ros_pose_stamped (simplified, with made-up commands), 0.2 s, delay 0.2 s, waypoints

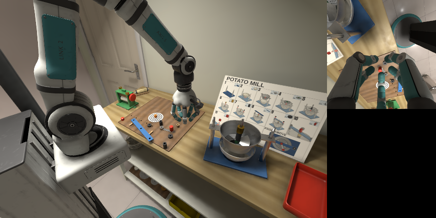R 461 -51 1226, 1 0 -100, -49 87 -1, 36, tips 0 -25 146, 24 -8 147, 15 21 147, -16 21 147, -25 -8 146. Base. Camera 96 -456 1650, 44 70 -56, 81 -58 -10
pose: {position: {x: 0.4607, y: -0.0505, z: 1.2264}, orientation: {x: -0.253, y: 0.968, z: -0.002, w: 0.002}}
gripper: {position: 0.0356}
thumb: {thumb_x: 0.0000, thumb_y: -0.0255, thumb_z: 0.1465}
index: {index_x: 0.0241, index_y: -0.0081, index_z: 0.1467}
middle: {middle_x: 0.0151, middle_y: 0.0207, middle_z: 0.1466}
ring: {ring_x: -0.0156, ring_y: 0.0211, ring_z: 0.1467}
little: {little_x: -0.0245, little_y: -0.0082, little_z: 0.1463}
base: {forward: 0.0000, left: 0.0000, turn_left: 0.000}

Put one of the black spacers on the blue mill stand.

pose: {position: {x: 0.4291, y: -0.0173, z: 1.2028}, orientation: {x: -0.223, y: 0.975, z: 0.000, w: -0.001}}
gripper: {position: 0.0358}
thumb: {thumb_x: 0.0000, thumb_y: -0.0263, thumb_z: 0.1464}
index: {index_x: 0.0240, index_y: -0.0082, index_z: 0.1468}
middle: {middle_x: 0.0149, middle_y: 0.0207, middle_z: 0.1466}
ring: {ring_x: -0.0159, ring_y: 0.0214, ring_z: 0.1468}
little: {little_x: -0.0250, little_y: -0.0085, little_z: 0.1467}
base: {forward: 0.0001, left: 0.0000, turn_left: 0.000}
